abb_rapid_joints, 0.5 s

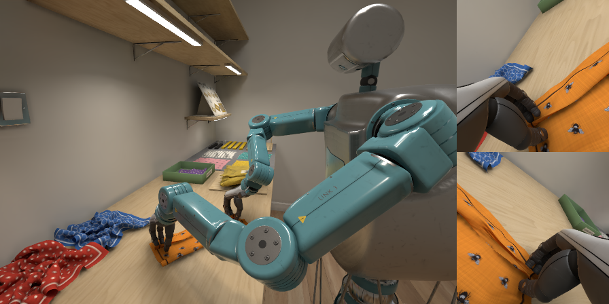R joints 91 19 -118 113 44 -95 141, 444 -113 796, 2 -1 -100, 81 -59 2, 18, tips 15 31 124, 21 64 125, 4 63 125. L joints 56 21 -51 75 44 -57 4, 617 103 796, 2 -1 -100, -83 56 -3, 21, tips 15 -30 124, 21 -66 125, 4 -66 125. Torso joints 268. Base. Camera 308 655 1220, 20 -96 -22, -98 -20 1
T_ROB_R: MoveAbsJ [90.7,18.7,-117.6,112.8,43.9,-95.2,141.1], vmax, fine, tool0;
T_ROB_R: g_MoveTo 18.0;
T_ROB_R: Set_thumb [14.7,30.6,124.0];
T_ROB_R: Set_index [21.1,64.0,125.0];
T_ROB_R: Set_middle [3.9,63.1,124.5];
T_ROB_L: MoveAbsJ [56.2,21.5,-51.5,75.0,44.1,-56.6,4.3], vmax, fine, tool0;
T_ROB_L: g_MoveTo 20.8;
T_ROB_L: Set_thumb [14.8,-29.8,124.5];
T_ROB_L: Set_index [20.9,-65.5,125.4];
T_ROB_L: Set_middle [4.1,-65.9,125.2];
Set_torso [268.5];
Set_base [0.0,0.0,0.0];

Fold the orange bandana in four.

T_ROB_R: MoveAbsJ [90.4,18.3,-117.5,113.1,43.9,-95.7,141.6], vmax, fine, tool0;
T_ROB_R: g_MoveTo 37.5;
T_ROB_R: Set_thumb [15.7,19.9,124.9];
T_ROB_R: Set_index [21.1,72.1,126.0];
T_ROB_R: Set_middle [4.3,74.9,125.7];
T_ROB_L: MoveAbsJ [55.7,22.2,-51.3,76.0,44.1,-56.7,4.5], vmax, fine, tool0;
T_ROB_L: g_MoveTo 35.8;
T_ROB_L: Set_thumb [15.6,-21.8,124.3];
T_ROB_L: Set_index [20.9,-71.9,125.3];
T_ROB_L: Set_middle [5.1,-75.1,124.8];
Set_base [0.2,-0.3,0.0];
